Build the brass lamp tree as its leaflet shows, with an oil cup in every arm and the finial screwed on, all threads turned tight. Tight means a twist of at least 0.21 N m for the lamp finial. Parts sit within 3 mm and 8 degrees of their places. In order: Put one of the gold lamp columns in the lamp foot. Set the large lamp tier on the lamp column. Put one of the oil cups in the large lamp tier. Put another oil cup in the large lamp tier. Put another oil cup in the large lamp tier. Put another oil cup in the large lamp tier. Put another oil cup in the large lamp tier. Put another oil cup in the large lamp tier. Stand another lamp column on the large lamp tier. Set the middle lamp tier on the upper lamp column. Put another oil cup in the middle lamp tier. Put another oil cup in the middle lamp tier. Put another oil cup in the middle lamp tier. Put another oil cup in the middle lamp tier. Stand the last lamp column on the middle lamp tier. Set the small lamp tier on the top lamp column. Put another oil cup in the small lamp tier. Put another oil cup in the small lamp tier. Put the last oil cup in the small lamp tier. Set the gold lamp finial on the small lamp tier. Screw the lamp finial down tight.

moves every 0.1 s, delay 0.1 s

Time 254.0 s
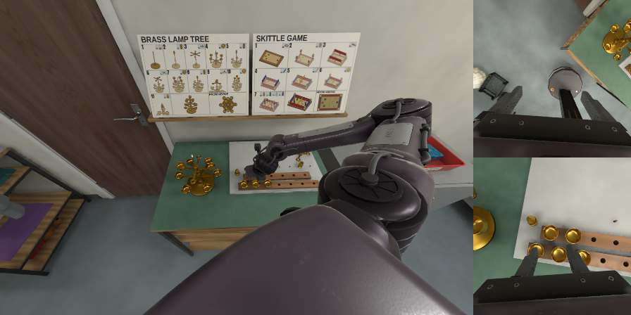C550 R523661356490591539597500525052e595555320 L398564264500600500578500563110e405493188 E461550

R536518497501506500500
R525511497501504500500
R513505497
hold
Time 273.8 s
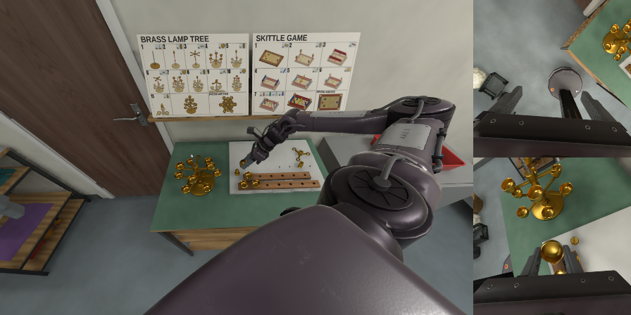C550 R507644360444583495524522594040e597552318 L398564264500600500578500563110e405493188 E461550

R475487502496515491500
R474489505496516491500
R474491506496516492500
R474492508496516492500e465499526
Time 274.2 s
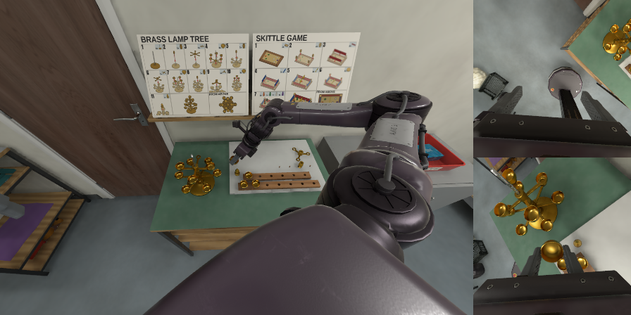C550 R494638362457590503552523582040e587553328 L398564264500600500578500563110e406493188 E461550

R474495508496516491500e461497525
R473497509496517491500e456497524
R473500510496517492500
R473501510496516492500
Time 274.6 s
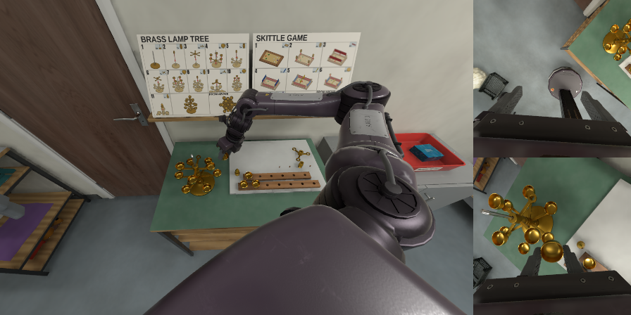C550 R483636366470595506574519565040e569552338 L399564264500600500578500563110e406493188 E461550

R473503510496516491500
R471504510496516491500
R470505510496516492500
R470507510496516492500
